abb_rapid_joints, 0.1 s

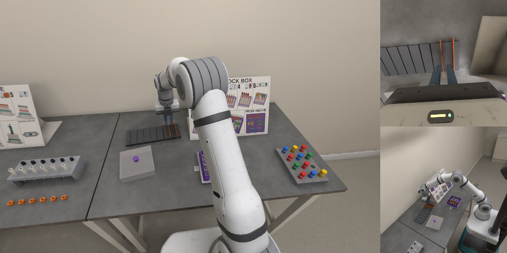R joints -16 38 84 0 59 10, 644 170 882, -1 0 -100, 10 -99 0, 14. Torso joints 402. Base. Camera 7 140 1439, 72 -9 -68, -12 -99 0
MoveAbsJ [-16.2,37.6,83.7,0.0,59.4,10.5], vmax, fine, tool0;
g_MoveTo 14.3;
Set_torso [401.9];
Set_base [0.0,0.0,0.0];

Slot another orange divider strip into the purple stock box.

MoveAbsJ [-16.4,38.8,83.5,-0.1,58.0,10.4], vmax, fine, tool0;
